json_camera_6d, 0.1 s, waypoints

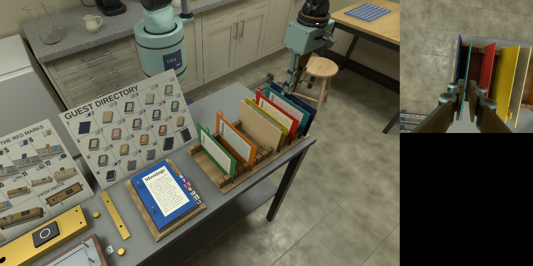R 341 -173 889, 2 67 74, -83 43 -36, 10. Base. Camera 1618, -4 -67 -74
{"arm": {"position": [0.341, -0.173, 0.889], "rotation": [0.563, 0.603, -0.565, -0.826, 0.430, -0.364], "gripper": 0.010}, "base": [0.000, 0.000, 0.000]}

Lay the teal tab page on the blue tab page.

{"arm": {"position": [0.341, -0.148, 0.919], "rotation": [0.564, 0.601, -0.566, -0.825, 0.442, -0.352], "gripper": 0.010}, "base": [0.000, 0.000, 0.000]}
